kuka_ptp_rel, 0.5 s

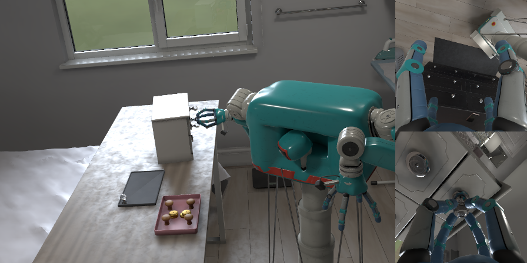R joints -30 0 124 87 111 -80 -73, -197 -669 177, 64 -76 0, -3 -2 100, 21, tips 0 -17 122, 17 0 123, 0 18 122, -18 0 122. L joints 67 65 -41 125 -81 109 -16, 372 256 273, -1 2 -100, 0 -100 -2, 126, tips 0 73 123, 73 0 123, 0 -73 123, -73 0 123. Torso joints 520. Base. Camera 1484 622 1065, -72 -56 -41, -57 81 -11

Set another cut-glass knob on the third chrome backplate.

R: PTP_REL {A1 -0.70, A2 -0.72, A3 -1.51, A4 0.21, A5 1.52, A6 1.41, A7 14.37}
R: GRIP(5.7)
R: SET_thumb({thumb_x 0.0, thumb_y 2.2, thumb_z -1.8})
R: SET_index({index_x -3.0, index_y 0.0, index_z -1.9})
R: SET_middle({middle_x 0.0, middle_y -3.0, middle_z -1.0})
R: SET_ring({ring_x 3.1, ring_y 0.0, ring_z -1.1})
L: PTP_REL {A1 -0.03, A2 0.01, A3 0.00, A4 -0.05, A5 -0.02, A6 -0.01, A7 -0.07}
